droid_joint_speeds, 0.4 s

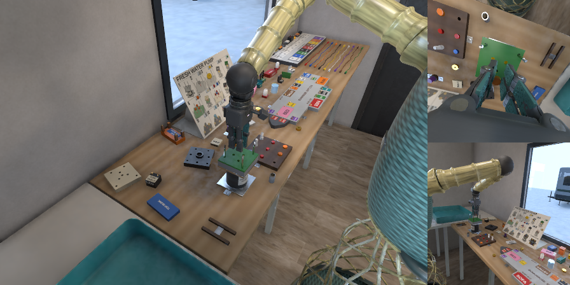R joints 111 26 62 120 -81 -66 -91, 581 17 190, -1 -1 -100, 3 100 -1, 17. Torso joints 713. Base. Camera 283 644 744, 41 -66 -63, -85 -53 0

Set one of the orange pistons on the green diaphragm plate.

[-0.07, -0.02, -0.06, -0.01, -0.10, 0.06, 0.04, 0.91, -0.001, 0.000, 0.000, 0.000]
